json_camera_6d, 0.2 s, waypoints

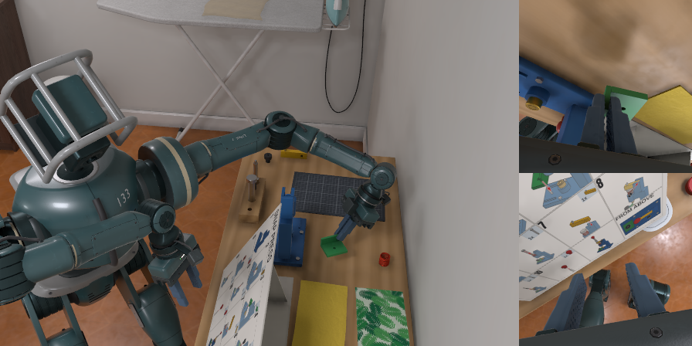R -151 255 1227, 26 82 52, -46 57 -68, 45. L 222 169 1566, -48 78 40, 32 59 -74, 5. Base. Camera 1173, 1 -79 -61
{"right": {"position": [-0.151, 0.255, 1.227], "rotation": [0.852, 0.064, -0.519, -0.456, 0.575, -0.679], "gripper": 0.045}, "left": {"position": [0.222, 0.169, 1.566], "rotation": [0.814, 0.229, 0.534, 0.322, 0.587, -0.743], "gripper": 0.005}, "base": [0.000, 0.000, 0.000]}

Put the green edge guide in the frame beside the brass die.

{"right": {"position": [-0.151, 0.255, 1.227], "rotation": [0.852, 0.063, -0.519, -0.457, 0.575, -0.679], "gripper": 0.045}, "left": {"position": [0.245, 0.136, 1.569], "rotation": [0.741, 0.134, 0.657, 0.503, 0.538, -0.677], "gripper": 0.001}, "base": [0.000, 0.000, 0.000]}
